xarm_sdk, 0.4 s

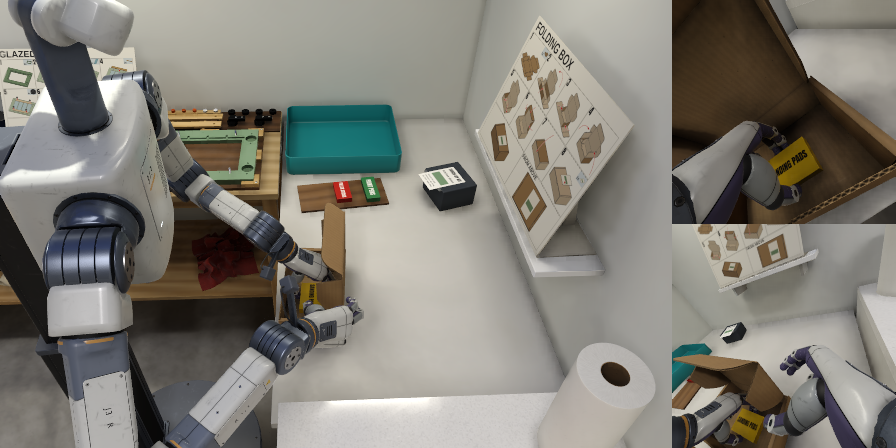R 423 -92 977, 3 82 -57, 99 -8 -7, 67, tips 15 6 125, 24 88 125, 7 88 126, -10 40 66, -22 39 59. L 402 69 820, 0 0 -100, -98 18 0, 50, tips 16 -13 125, 24 -78 125, 6 -78 126, -10 -43 56, -22 -42 51. Base. Camera 328 -779 1854, 11 72 -68, 99 -15 1
right.set_servo_cartesian([423.5, -91.6, 977.2, -173.1, -54.7, 79.6])
right.set_gripper_position(597)
right.move_thumb(15.1, 5.6, 124.5)
right.move_index(23.7, 87.8, 125.4)
right.move_middle(6.7, 88.2, 125.6)
right.move_ring(-9.5, 40.4, 65.8)
right.move_little(-21.7, 39.1, 59.4)
left.set_servo_cartesian([402.5, 68.9, 820.4, 179.9, -0.2, -100.3])
left.set_gripper_position(442)
left.move_thumb(15.5, -13.2, 124.6)
left.move_index(24.0, -78.1, 125.2)
left.move_middle(5.8, -78.1, 125.6)
left.move_ring(-10.1, -43.3, 55.8)
left.move_little(-21.8, -41.6, 51.2)
base.move(0.0, 0.0, 0.0)

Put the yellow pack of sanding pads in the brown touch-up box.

right.set_servo_cartesian([423.3, -91.6, 977.3, -173.1, -54.7, 79.6])
right.set_gripper_position(595)
right.move_thumb(15.2, 5.8, 124.6)
right.move_index(24.0, 88.3, 125.0)
right.move_ring(-9.6, 40.5, 65.4)
right.move_little(-21.5, 39.0, 58.7)
left.set_servo_cartesian([402.5, 68.9, 820.3, 179.9, -0.2, -100.3])
left.set_gripper_position(486)
left.move_thumb(15.4, -9.6, 124.5)
left.move_index(23.7, -81.4, 125.3)
left.move_middle(5.8, -81.3, 125.5)
left.move_ring(-10.2, -43.6, 55.5)
left.move_little(-21.1, -40.8, 52.0)
base.move(0.0, 0.1, 0.0)
